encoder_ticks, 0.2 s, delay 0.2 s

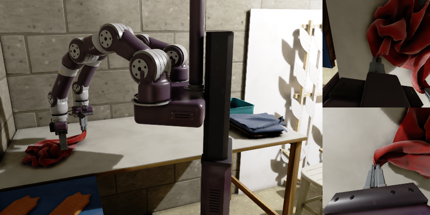R joints 2 71 5 71 2 32 38, 554 -200 866, 1 1 -100, 66 75 2, 3. L joints -18 57 36 51 0 37 51, 516 38 867, -1 0 -100, 53 -85 -1, 3. Torso joints 819. Base. Camera -176 995 1342, 24 -93 -27, -97 -24 -2
2067,2854,2106,2858,2065,2413,2481,3,1838,2693,2453,2630,2046,2467,2625,3,819,0,0,2048

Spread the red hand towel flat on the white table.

2088,2824,2103,2867,2136,2403,2416,0,1831,2628,2472,2679,1996,2472,2573,0,819,0,0,2048
